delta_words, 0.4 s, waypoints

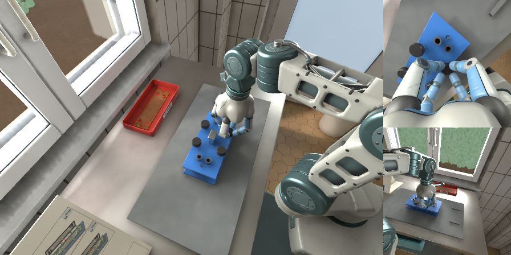R 112 542 384, 0 100 0, 85 0 -52, 23, tips 0 -21 158, 21 0 158, 0 21 158, -21 0 158. Base. Camera 1570, -1 81 59, 100 2 0

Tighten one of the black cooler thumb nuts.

R up 6 ccw 31 open 2t500498500i502500500m500501500r498500500 B500500500
